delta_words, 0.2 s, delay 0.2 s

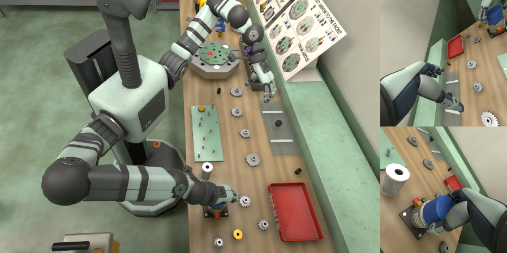R 121 749 221, -1 100 0, 97 1 24, 72, tips 12 -3 104, 17 82 105, 3 81 105, -10 82 102. L 267 601 567, -1 100 -1, -61 1 79, 81, tips 13 10 103, 18 -89 104, 3 -89 105, -11 -90 102. Base. Camera 845, 3 83 56, 100 -4 0

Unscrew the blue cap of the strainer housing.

R right 3 near 1 cw 54 open 1t500500500i501500500m500501500r500500500 L right 1 away 1 tipaway 0 B500500500
